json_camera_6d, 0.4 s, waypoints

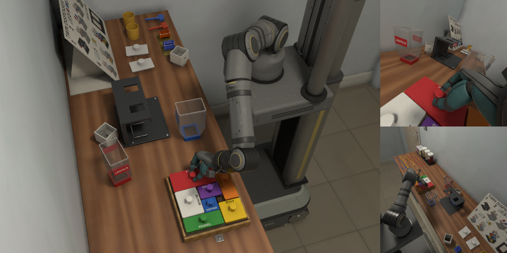R 10 144 1250, -43 70 57, -42 -71 56, 9, tips 13 22 105, 13 50 106, 5 38 55. Base. Camera 1962, -1 -64 -77
{"arm": {"position": [0.010, 0.144, 1.250], "rotation": [-0.800, -0.010, -0.600, -0.415, -0.713, 0.565], "gripper": 0.009, "thumb": [0.013, 0.022, 0.105], "index": [0.013, 0.050, 0.106], "middle": [0.005, 0.038, 0.055]}, "base": [0.000, 0.000, 0.000]}

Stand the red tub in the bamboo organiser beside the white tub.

{"arm": {"position": [0.010, 0.145, 1.250], "rotation": [-0.800, -0.009, -0.600, -0.415, -0.713, 0.565], "gripper": 0.019, "thumb": [0.013, 0.018, 0.105], "index": [0.012, 0.059, 0.106], "middle": [0.005, 0.039, 0.058]}, "base": [0.000, 0.000, 0.000]}
